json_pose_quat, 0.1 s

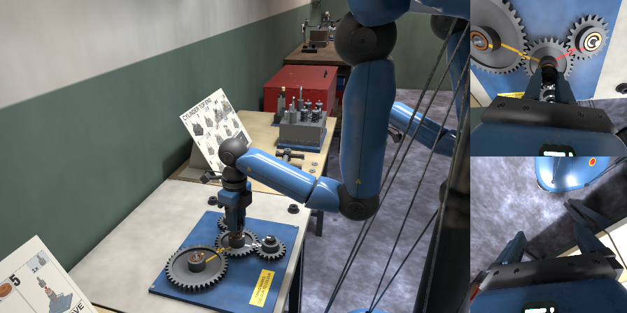R 251 -214 108, 0 0 -100, 0 100 0, 94. L 331 348 93, 0 0 -100, 24 -97 0, 29. Base. Camera -303 866 697, 70 -57 -43, -65 -76 -4
{"right": {"position": [0.251, -0.214, 0.108], "rotation": [0.000, 0.000, -1.000, 0.000], "gripper": 0.094}, "left": {"position": [0.331, 0.348, 0.093], "rotation": [0.002, 0.992, 0.123, 0.000], "gripper": 0.029}, "base": [0.000, 0.000, 0.000]}

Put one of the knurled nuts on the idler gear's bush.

{"right": {"position": [0.251, -0.215, 0.108]}, "left": {"position": [0.331, 0.348, 0.086], "gripper": 0.019}}
